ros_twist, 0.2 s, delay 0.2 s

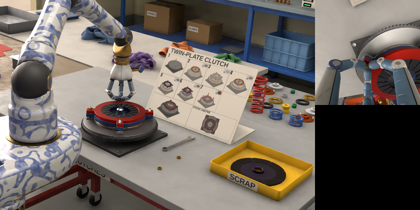R 568 147 101, -1 0 -100, -73 -68 0, 9, tips 0 -13 132, 11 6 132, -11 7 132. Base. Camera -734 -1134 822, 71 60 -37, 66 -75 6

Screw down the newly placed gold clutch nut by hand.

twist: {linear: {x: 0.001, y: -0.003, z: 0.002}, angular: {x: 0.00, y: 0.00, z: 1.06}}
gripper: {position: 0.015}
thumb: {thumb_x: 0.000, thumb_y: -0.016, thumb_z: 0.002}
index: {index_x: 0.009, index_y: 0.007, index_z: 0.002}
middle: {middle_x: -0.008, middle_y: 0.002, middle_z: 0.001}
cmd_vel: {linear: {x: 0.000, y: 0.000}, angular: {z: 0.00}}
